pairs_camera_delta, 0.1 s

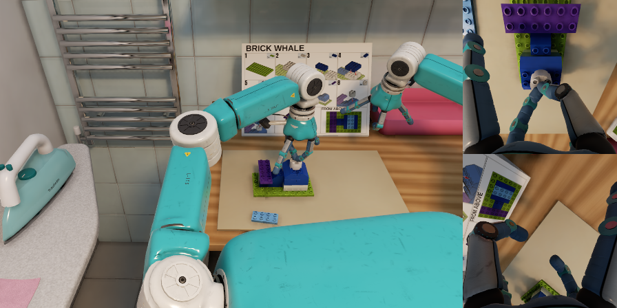R 405 -101 1050, -3 56 83, -21 81 -55, 43, tips 0 -28 111, 96 0 109, 0 28 112, -90 0 114. L 171 9 961, 2 81 59, -71 -40 58, 0, tips 0 4 123, 87 0 116, 0 -3 121, -87 0 116. Base. Camera 667, -1 -82 -58

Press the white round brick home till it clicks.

R: position x=+0 y=+0 z=+2 rotation rx=-0.1 ry=+0.0 rz=+0.0 grip=+1 thumb thumb_x=+0 thumb_y=+0 thumb_z=+0 index index_x=+0 index_y=+0 index_z=+1 middle middle_x=+0 middle_y=+0 middle_z=+0 ring ring_x=-4 ring_y=+0 ring_z=-3 | L: position x=-1 y=+10 z=+9 rotation rx=-0.5 ry=-0.2 rz=+0.3 thumb thumb_x=+0 thumb_y=-10 thumb_z=-6 index index_x=-6 index_y=+0 index_z=+3 middle middle_x=+0 middle_y=+11 middle_z=-6 ring ring_x=+6 ring_y=+0 ring_z=+3 | base forward=+0 left=+0 turn_left=+0.0
